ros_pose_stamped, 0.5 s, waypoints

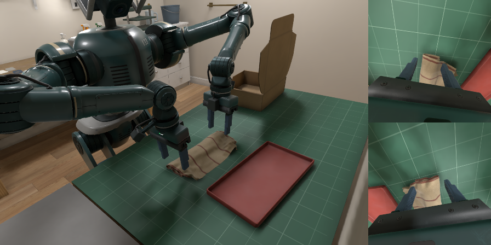R 389 -105 39, 2 10 -99, -100 3 -1, 72. L 393 114 40, 1 -8 -100, 100 -8 2, 60. Base. Camera 791 -479 468, -60 63 -49, 75 66 -6
right_pose: {position: {x: 0.3886, y: -0.1051, z: 0.0388}, orientation: {x: -0.696, y: 0.716, z: 0.032, w: 0.042}}
right_gripper: {position: 0.0720}
left_pose: {position: {x: 0.3925, y: 0.1140, z: 0.0405}, orientation: {x: 0.734, y: 0.678, z: -0.023, w: 0.036}}
left_gripper: {position: 0.0598}
base: {forward: 0.0000, left: 0.0000, turn_left: 0.000}

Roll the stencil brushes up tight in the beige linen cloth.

right_pose: {position: {x: 0.3882, y: -0.1052, z: 0.0141}, orientation: {x: -0.696, y: 0.716, z: 0.032, w: 0.042}}
left_pose: {position: {x: 0.3922, y: 0.1131, z: 0.0166}, orientation: {x: 0.734, y: 0.678, z: -0.023, w: 0.036}}
